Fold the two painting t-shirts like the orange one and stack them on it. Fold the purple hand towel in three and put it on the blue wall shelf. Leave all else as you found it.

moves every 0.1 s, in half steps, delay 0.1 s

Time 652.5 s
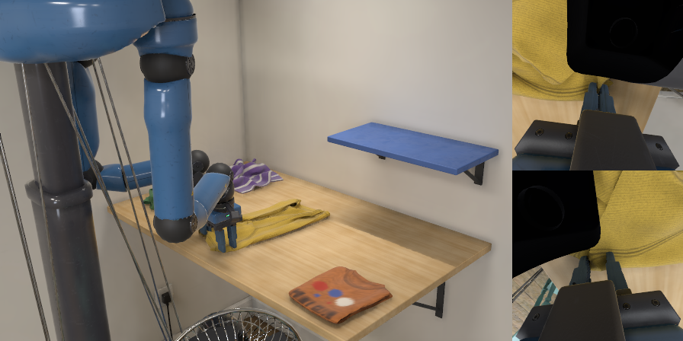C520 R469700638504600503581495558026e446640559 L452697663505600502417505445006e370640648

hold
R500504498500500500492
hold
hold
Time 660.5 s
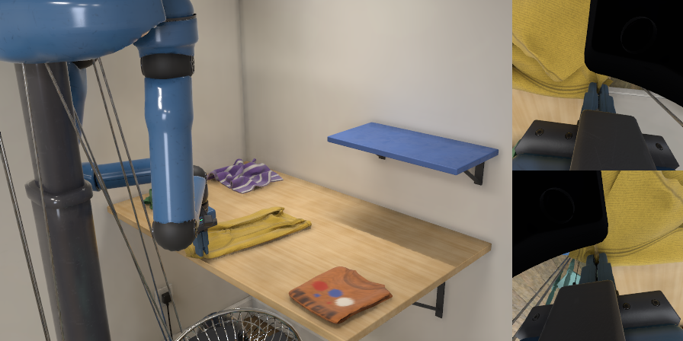C520 R452696625504600503581495558007e448637544 L434696651504600503419505442006e351637649

R510472507502502496500 L510472507502502496500
R512468507502502496500 L511468509502502496495
R515464509502502496500 L515466511502502496500
R519464511502502496500 L519464511504502496500
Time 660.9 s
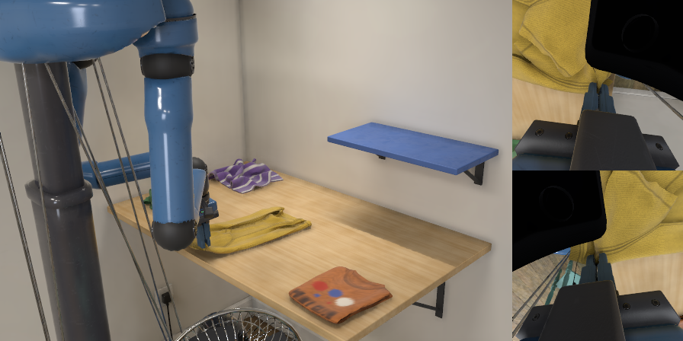C520 R454689627506600505582492557007e447637544 L437690652507600504418508443006e352637649

R521464515502502494500 L523464513504502496500
R523464515502502494500 L525464516504502496500
R529464518504500496500 L529464520502500494500
R535464522502500496500 L535462522502500494500
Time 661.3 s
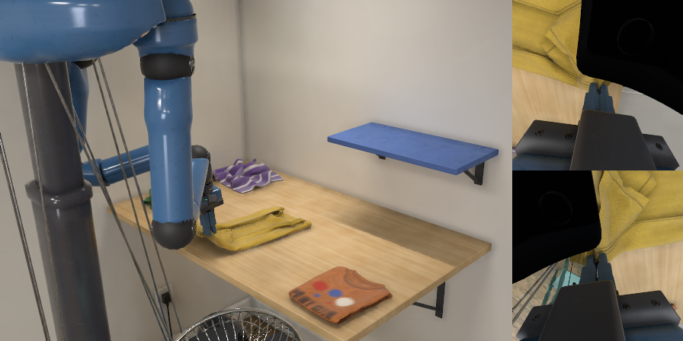C520 R460680631510599507582488556007e446638549 L443681656511599507418513444004e358638648

R540464526502500494500 L538464526504500496500
R544468529 L544468529504500496500
R546476529502500496500 L546474531
R548482531 L548480531502500498500
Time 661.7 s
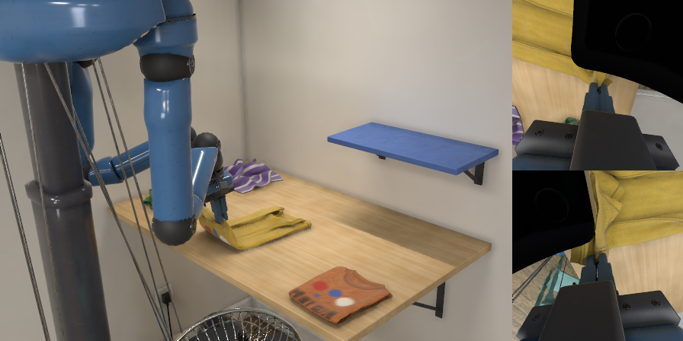C520 R468674636512599509582485555007e446639555 L451674661514599509418516445004e365640648

R550486533 L550484533
R552488533 L552486533
R554490535 L554490535
R554494535 L554494535
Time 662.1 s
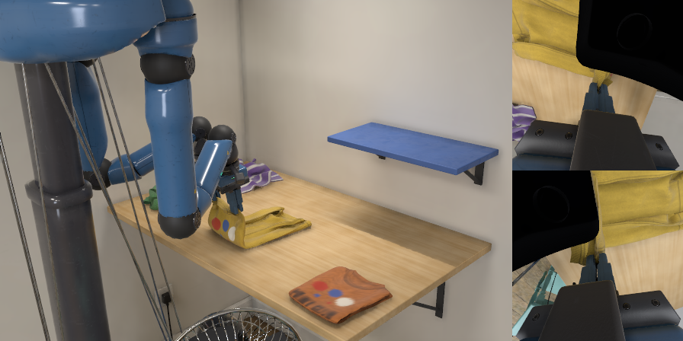C520 R481671644513599509582484555007e448640568 L463671670514599509418517445004e381640650

R552502533 L552502533500500500500
R550508533498500502500 L552508531498500502500
R550514531498500504500 L550514531498500502500
R548520531498500504500 L548520531498500502500
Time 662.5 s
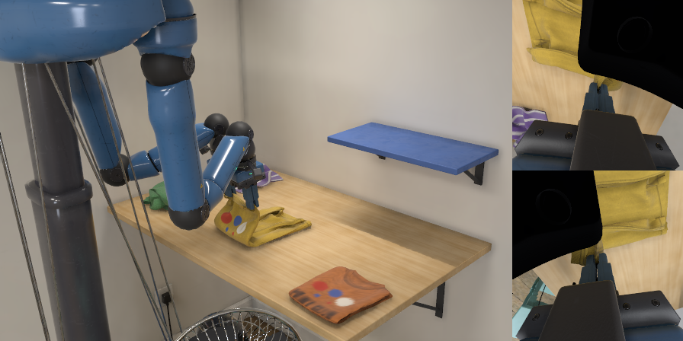C520 R492673652511599508582487556007e453640579 L475673677512599508418515444004e394639653

R544524529498500502500 L546524531498500504500
R542526529498500502500 L542524529498500504500
R540526526498500504500 L540524526498500502500
R537528522 L537526524498500502500
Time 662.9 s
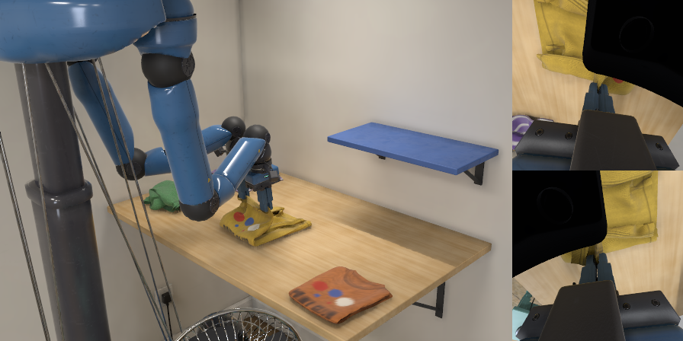C520 R502679658508600505582490556007e459638587 L485678684509599506418511444004e404636657

R535530522498500502500 L535528522498500504500
R531530520498500504500 L531530520498500504500
R527528518498500504500 L527530518
R523528515 L525528516498500502500
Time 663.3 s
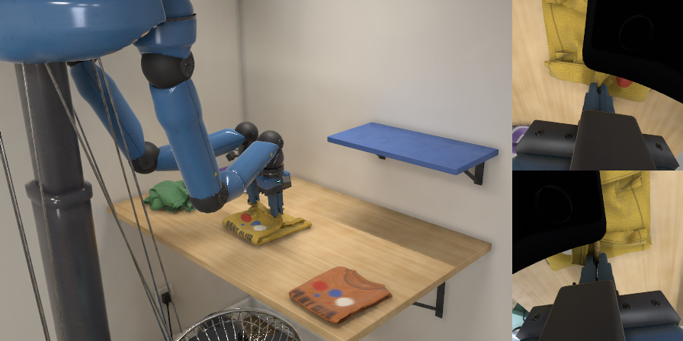C520 R508685662506600504583493556007e462636592 L491684688506600504417508444004e411633660

R519526513500500502500 L521526511
R517526511 L517526511500500502500
R514524507498500502500 L513524509
R512518507 L510518507
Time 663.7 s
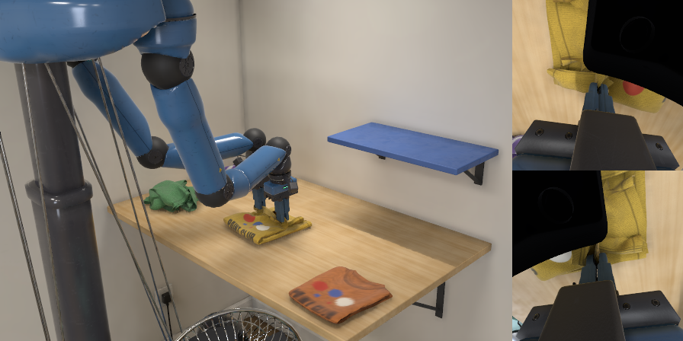C520 R513691665504600503583496556007e467634597 L496691691505600503417506444004e417630663

R506510504 L504510504498500500500
L502502502
R500500498
hold
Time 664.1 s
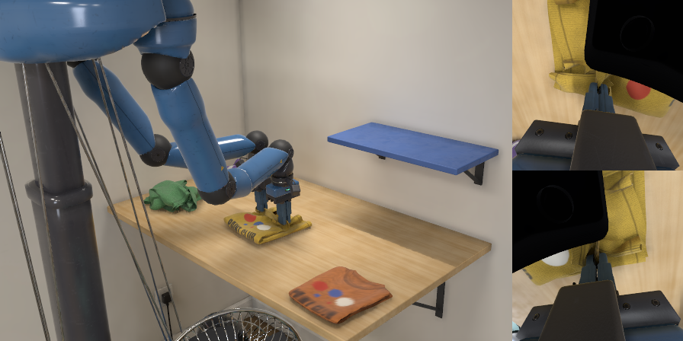C520 R513693666503600502583496556007e467633598 L496692691505600502417505444004e418629664

hold
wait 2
R502500498 L502502496
R504500496500500500497 L504502494
R504502496 L504500496
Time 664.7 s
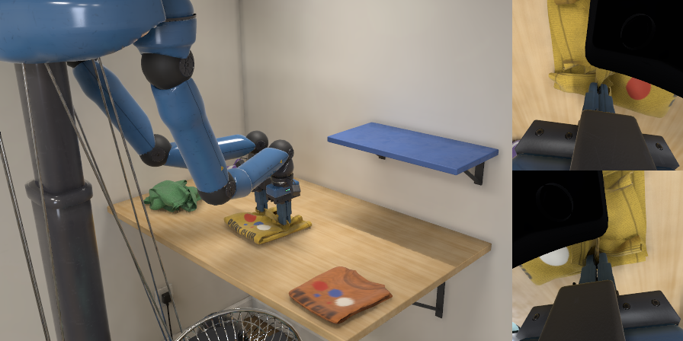C520 R514693665504600502583496556007e468633597 L497693691505600502417505444004e419629663

R504502496500500500505 L504500496500500500510
R504500498 L504500498500500500508
R506500502500500500514 L504500502500500500515
R506500504 L506500504
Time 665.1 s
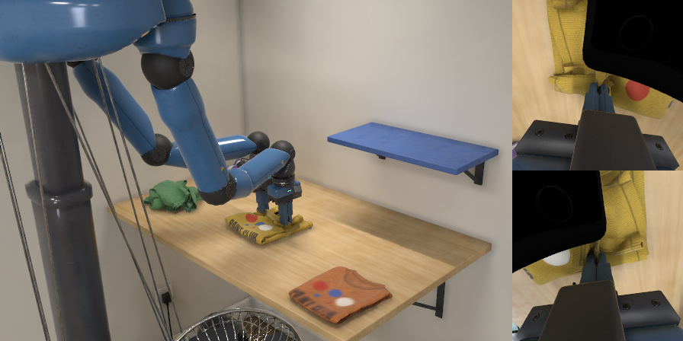C520 R515693665503600502583496556005e468633598 L498693690505600502417505444013e420628664

R506500504500500500516 L508500504500500500510
R506500504 L506498504
R506498504 L506498504
hold
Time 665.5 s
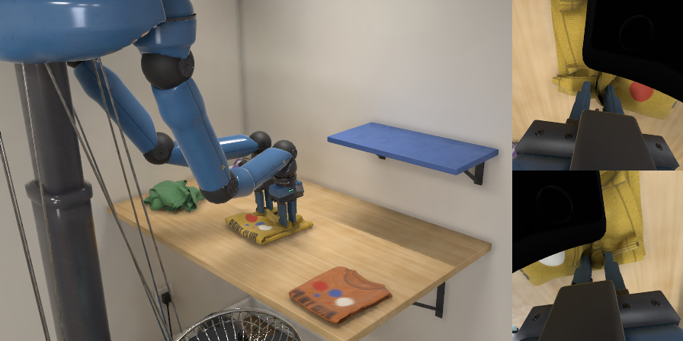C520 R516693666503600502583496556024e469632599 L499693691505600502417505444024e421627664

R500500500
hold
hold
R504492502 L502492502
R508484504 L508484506
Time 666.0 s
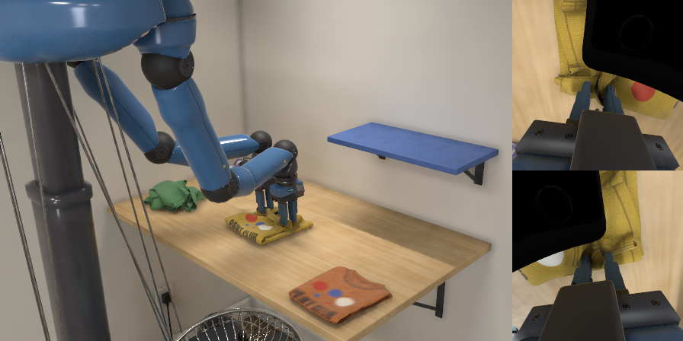C520 R516693666503600502583496556024e469632599 L499693692505600502417505444024e421627664

R511482509 L513482509
R517484513502500498500 L517484511502500498500
R525488516502500496500 L523488515
R529492518502500496500 L529492520502500496500
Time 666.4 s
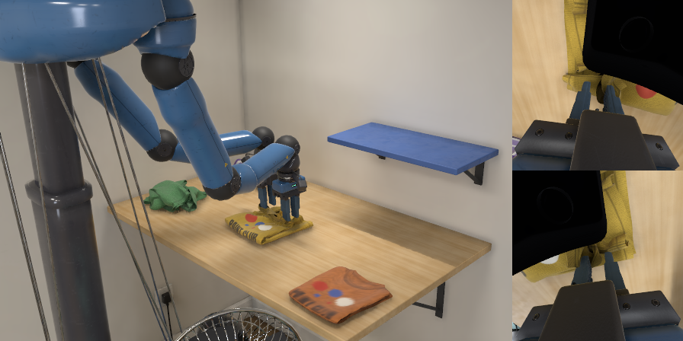C520 R520689668504600503583495556024e472631602 L503689694505600503417506444024e425625666

R535492524502500496500 L535492524502500496500
R537494524502500496504 L537494524504500496504
R537494524504500494500 L537492524504500494500
R533492522504500494509 L533490522502500494509
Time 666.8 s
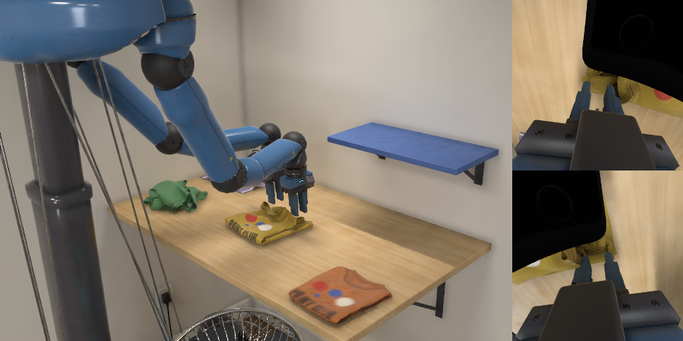C520 R527688674507600505582491556024e476627607 L510688699508600505417510444024e431619669

R521486515 L521486515
R511478509500500498504 L512480507502500498508
R506474502 L506472502
R504468502500500500503 L504468502
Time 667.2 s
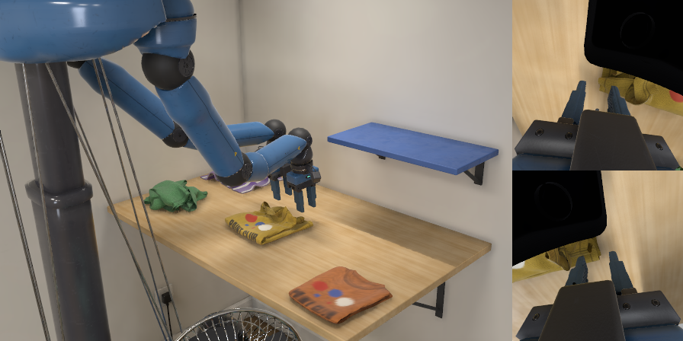C520 R532685677509599506582489556037e478625609 L515684702510599507418512444038e434617670

R502468502 L500470500
R500474500 L500474500
R500486500 L500486500
L500494500500500500503
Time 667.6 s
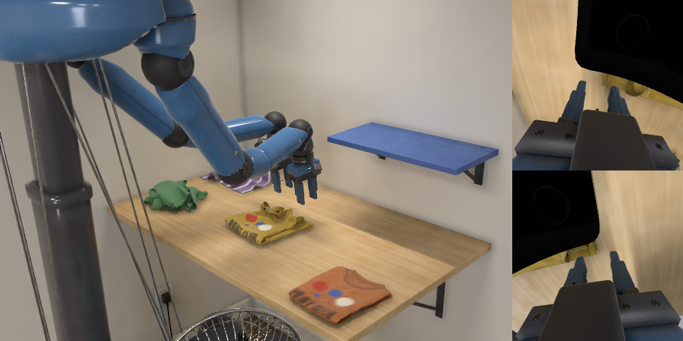C520 R532679677509599506582489556040e479625609 L515678702511599507418513445038e434617670

hold
hold
hold
hold
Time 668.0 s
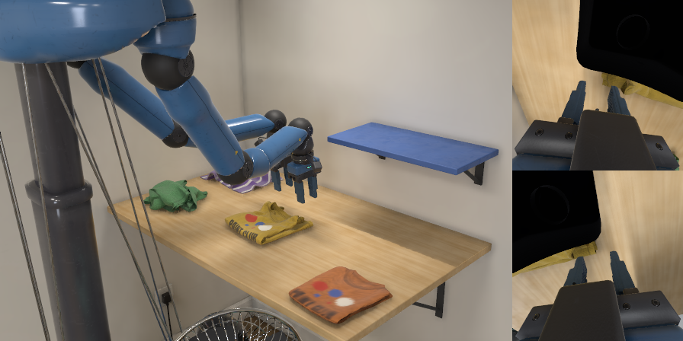C520 R532679677509599506582489556040e479625609 L515678702510599507418512444039e434617670

hold
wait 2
L500502500
R498512500e498514498 L500512500e500512500
R498528500e498530498 L500526500e500528500
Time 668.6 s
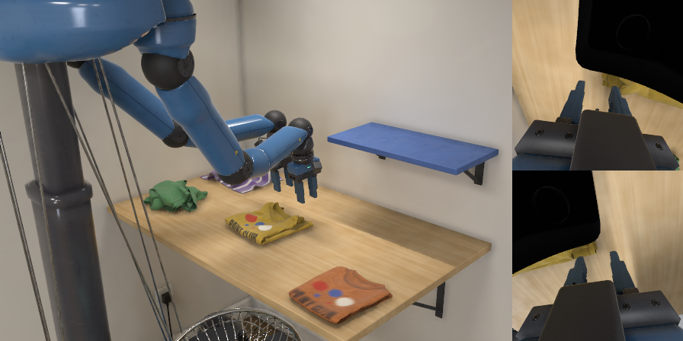C520 R532680677509599506582489556040e479625609 L515679702511599507418513444041e434618670

R500536498e498540498 L498536500e500538500
R502530500e500534500 L500530500e500532500
R500516500e500520500 L500516500e500518500
hold
